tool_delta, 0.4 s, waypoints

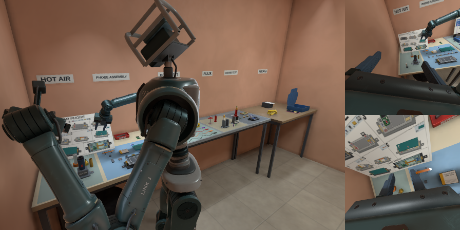R -511 435 1111, -44 85 28, 85 30 44, 42. L -387 164 475, -54 25 81, 81 43 40, 110. Base. Camera 637, 0 29 96, 100 0 0

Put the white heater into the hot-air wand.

R384408486508491452500 L500500500 B500500500
